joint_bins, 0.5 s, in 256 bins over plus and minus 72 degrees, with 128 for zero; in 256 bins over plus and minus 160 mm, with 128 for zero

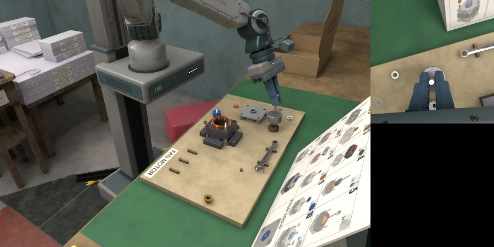R joints 50 56 72 119 -94 51 -103, 589 14 123, 44 -3 -90, -6 -100 0, 8. Torso joints 527. Camera 890 -704 545, -57 61 -55, 75 65 -5

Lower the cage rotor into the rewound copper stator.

159 117 143 144 137 125 122 0 129
